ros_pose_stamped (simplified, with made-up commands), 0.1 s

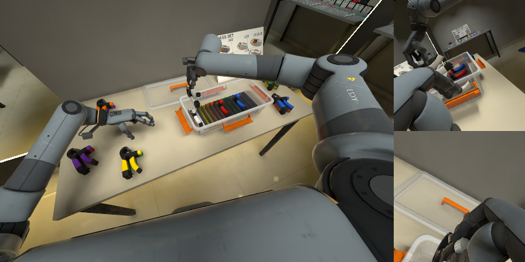R 688 -105 226, -10 15 -98, 99 12 -8, 15, tips 16 29 123, 25 61 124, 6 61 125, -14 43 56. L 501 156 163, -12 -42 -90, -30 88 -37, 95, tips 17 10 122, 28 -99 126, 6 -104 124, -13 -40 66. Base. Camera 120 -14 654, 55 -11 -83, -20 -98 0
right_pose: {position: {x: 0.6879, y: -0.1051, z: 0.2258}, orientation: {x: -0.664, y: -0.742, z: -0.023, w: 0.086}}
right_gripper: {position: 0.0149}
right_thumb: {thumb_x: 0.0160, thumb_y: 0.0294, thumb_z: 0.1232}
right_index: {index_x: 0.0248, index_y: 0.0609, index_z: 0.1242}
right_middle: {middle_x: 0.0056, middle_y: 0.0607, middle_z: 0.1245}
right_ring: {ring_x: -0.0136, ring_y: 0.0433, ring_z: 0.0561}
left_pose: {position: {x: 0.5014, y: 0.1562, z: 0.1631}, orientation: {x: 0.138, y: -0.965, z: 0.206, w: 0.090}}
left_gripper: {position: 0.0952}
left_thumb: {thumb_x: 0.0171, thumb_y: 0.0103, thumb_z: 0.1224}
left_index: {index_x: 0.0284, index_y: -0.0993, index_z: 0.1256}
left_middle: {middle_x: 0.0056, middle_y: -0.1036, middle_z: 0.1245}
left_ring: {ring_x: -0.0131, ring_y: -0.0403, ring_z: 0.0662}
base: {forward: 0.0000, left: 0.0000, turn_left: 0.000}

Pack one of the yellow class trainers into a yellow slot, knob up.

right_pose: {position: {x: 0.6791, y: -0.1194, z: 0.2235}, orientation: {x: -0.635, y: -0.771, z: 0.025, w: 0.051}}
right_gripper: {position: 0.0000}
right_thumb: {thumb_x: 0.0206, thumb_y: 0.0606, thumb_z: 0.1102}
right_index: {index_x: 0.0238, index_y: 0.0455, index_z: 0.1184}
right_middle: {middle_x: 0.0056, middle_y: 0.0438, middle_z: 0.1158}
right_ring: {ring_x: -0.0134, ring_y: 0.0434, ring_z: 0.0561}
left_pose: {position: {x: 0.4609, y: 0.1934, z: 0.1421}, orientation: {x: 0.149, y: -0.977, z: 0.132, w: 0.081}}
left_gripper: {position: 0.0960}
left_thumb: {thumb_x: 0.0174, thumb_y: 0.0111, thumb_z: 0.1222}
left_index: {index_x: 0.0289, index_y: -0.1035, index_z: 0.1239}
left_middle: {middle_x: 0.0056, middle_y: -0.1038, middle_z: 0.1239}
left_ring: {ring_x: -0.0135, ring_y: -0.0401, ring_z: 0.0655}
